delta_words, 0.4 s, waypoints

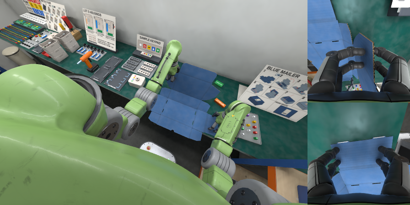R 447 746 221, -1 100 -1, -50 -1 -87, 93, tips 18 -54 147, 18 55 147, -18 55 147, -18 -58 146. L 137 597 514, 12 99 1, 49 -7 87, 3, tips 19 24 132, 18 5 122, -18 6 124, -18 25 131. Base. Camera 763, 0 88 47, 100 0 0

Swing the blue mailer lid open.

R left 1 down 6 tipaway 1 close 17t500508501i500487501m500487501r500515502 L right 1 ccw 1 open 47t500511502i500463507m500463506r500518511 B500500500
